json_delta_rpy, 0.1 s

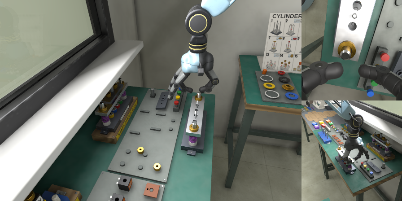R 754 -149 99, -3 0 -100, 95 32 -3, 23, tips 0 -26 159, 30 101 173, 0 21 160, -30 101 173. Camera 610 511 561, 37 -71 -60, -90 -42 -7

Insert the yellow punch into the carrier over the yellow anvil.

{"arm": {"position": {"x": 16.0, "y": -3.6, "z": -6.5}, "grip": 0.14, "thumb": {"thumb_x": 0.0, "thumb_y": 1.2, "thumb_z": -1.0}, "index": {"index_x": 0.0, "index_y": 3.9, "index_z": -3.1}, "ring": {"ring_x": 0.0, "ring_y": 4.0, "ring_z": -2.4}}}
